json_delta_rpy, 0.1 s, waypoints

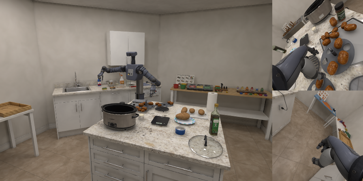R 520 -291 288, 0 -1 -100, 97 26 0, 22, tips 15 21 124, 15 73 126, 7 43 74, -10 40 66, -21 39 59. L 332 646 163, 0 0 -100, -87 -49 0, 79, tips 15 0 124, 23 -93 127, 6 -94 125, -10 -40 66, -21 -39 60. Base. Camera 1972 1981 715, -69 -69 -22, -71 71 0

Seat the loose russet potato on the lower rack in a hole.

{"right": {"position": {"x": 0.3, "y": 0.0, "z": 0.4}, "rotation": {"roll": 0.1, "pitch": 0.0, "yaw": 0.5}, "thumb": {"thumb_x": -0.1, "thumb_y": 0.1, "thumb_z": 0.0}, "index": {"index_x": 0.0, "index_y": -0.2, "index_z": 0.0}, "middle": {"middle_x": 0.0, "middle_y": 0.1, "middle_z": 0.2}, "ring": {"ring_x": -0.1, "ring_y": -0.1, "ring_z": -0.1}, "little": {"little_x": -0.5, "little_y": -0.1, "little_z": -0.5}}, "left": {"position": {"x": 70.6, "y": -28.4, "z": 0.0}, "rotation": {"roll": -0.1, "pitch": -0.1, "yaw": 17.1}, "grip": 0.79, "thumb": {"thumb_x": 0.1, "thumb_y": -7.8, "thumb_z": 0.0}, "index": {"index_x": 0.1, "index_y": -3.7, "index_z": -1.6}, "middle": {"middle_x": 0.0, "middle_y": 4.4, "middle_z": 0.0}, "ring": {"ring_x": -0.1, "ring_y": -0.3, "ring_z": -0.1}, "little": {"little_x": -0.2, "little_y": 0.0, "little_z": -0.5}}, "base": {"forward": 0.1, "left": 0.2, "turn_left": 0.0}}
